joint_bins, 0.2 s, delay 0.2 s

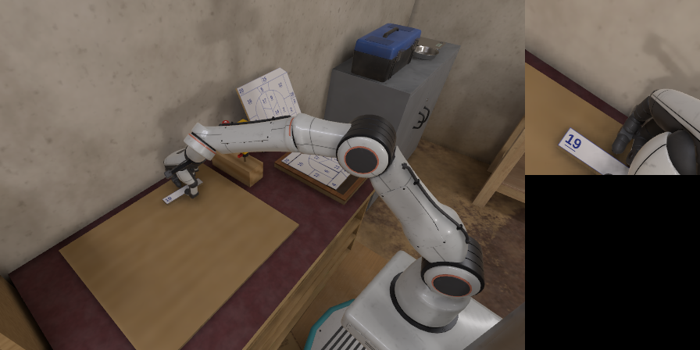R joints -22 39 73 -30 41 21, 788 278 13, -1 0 -100, 100 6 -1, 17, tips 24 40 154, 24 94 157, 9 61 106, -14 57 94, -31 56 84. Torso joints 408. Base. Camera 80 575 744, 54 -50 -67, -68 -74 1

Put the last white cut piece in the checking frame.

128 128 128 128 128 128 21 128 127 127 128 129 127 128 128 127 128 128 128 128 128 127 128 128 128 128
